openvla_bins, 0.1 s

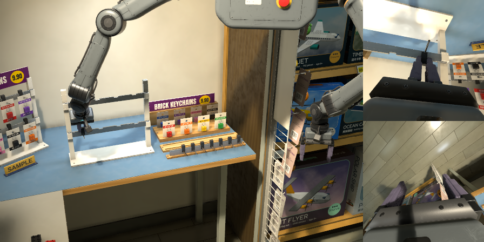R 537 146 1726, 1 90 43, -99 -6 16, 94. L -431 30 1870, -16 51 84, -95 15 -27, 15. Base. Camera 992, -1 -90 -44

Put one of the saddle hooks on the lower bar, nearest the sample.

128 128 128 128 128 128 255 128 129 128 127 128 128 0 128 128 128
